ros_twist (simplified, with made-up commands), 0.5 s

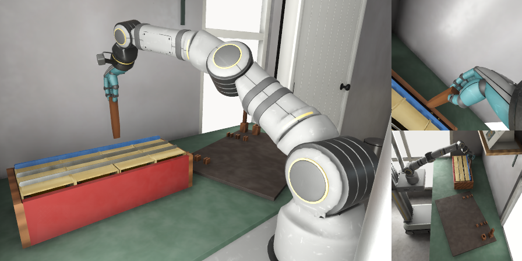R 693 83 278, 4 0 -100, 100 -1 4, 10, tips 12 28 104, 20 50 105, 5 51 105. Base. Camera -86 384 428, 74 -60 -30, -63 -78 2

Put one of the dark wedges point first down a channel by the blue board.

twist: {linear: {x: 0.000, y: 0.000, z: 0.000}, angular: {x: 0.00, y: 0.00, z: 0.00}}
gripper: {position: 0.000}
thumb: {thumb_x: 0.000, thumb_y: 0.000, thumb_z: 0.000}
index: {index_x: 0.000, index_y: 0.000, index_z: 0.000}
middle: {middle_x: 0.000, middle_y: 0.000, middle_z: 0.000}
cmd_vel: {linear: {x: 0.000, y: 0.226}, angular: {z: 0.003}}
